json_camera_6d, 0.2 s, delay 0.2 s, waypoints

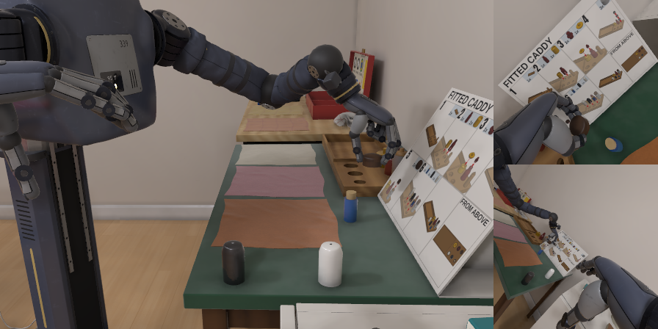R -179 -12 461, 46 75 49, 74 -62 26, 96, tips 15 -12 123, 21 106 124, 4 106 125, -13 107 122, -28 104 102. L 267 -16 925, 3 96 29, -97 -4 22, 32, tips 14 -22 124, 24 -69 126, 7 -69 125, -10 -43 56, -22 -41 51. Base. Camera 1150, -3 -96 -29
{"right": {"position": [-0.179, -0.012, 0.461], "rotation": [-0.494, -0.241, 0.835, 0.740, -0.621, 0.259], "gripper": 0.096, "thumb": [0.015, -0.012, 0.123], "index": [0.021, 0.106, 0.124], "middle": [0.004, 0.106, 0.125], "ring": [-0.013, 0.107, 0.122], "little": [-0.028, 0.104, 0.102]}, "left": {"position": [0.267, -0.016, 0.925], "rotation": [-0.226, 0.291, -0.930, -0.974, -0.039, 0.224], "gripper": 0.032, "thumb": [0.014, -0.022, 0.124], "index": [0.024, -0.069, 0.126], "middle": [0.007, -0.069, 0.125], "ring": [-0.010, -0.043, 0.056], "little": [-0.022, -0.041, 0.051]}, "base": [0.000, 0.000, 0.000]}

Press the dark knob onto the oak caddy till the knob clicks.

{"right": {"position": [-0.179, -0.012, 0.461], "rotation": [-0.489, -0.241, 0.839, 0.743, -0.619, 0.256], "gripper": 0.096, "thumb": [0.015, -0.012, 0.123], "index": [0.021, 0.106, 0.124], "middle": [0.004, 0.106, 0.125], "ring": [-0.013, 0.107, 0.122], "little": [-0.028, 0.104, 0.102]}, "left": {"position": [0.276, -0.051, 0.994], "rotation": [-0.183, 0.296, -0.937, -0.983, -0.034, 0.181], "gripper": 0.017, "thumb": [0.019, -0.061, 0.108], "index": [0.021, -0.048, 0.119], "middle": [0.006, -0.050, 0.117], "ring": [-0.010, -0.043, 0.056], "little": [-0.021, -0.042, 0.052]}, "base": [0.000, 0.000, 0.000]}
